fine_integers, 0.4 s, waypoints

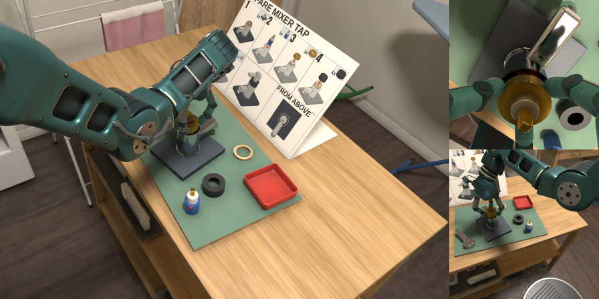R 547 121 126, 0 -1 -100, -6 -100 1, 43, tips 0 -29 152, 26 15 152, -26 15 152. Base. Camera 24 -325 778, 57 36 -73, 62 -78 9
54675,12146,12632,31338,-999,68,4275,0,-2931,15206,2603,1503,15216,-2568,1483,15167,0,0,0

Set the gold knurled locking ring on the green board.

54837,12119,12731,28910,12269,22,2809,0,-1459,14605,809,464,14395,-832,478,14369,-4,0,0
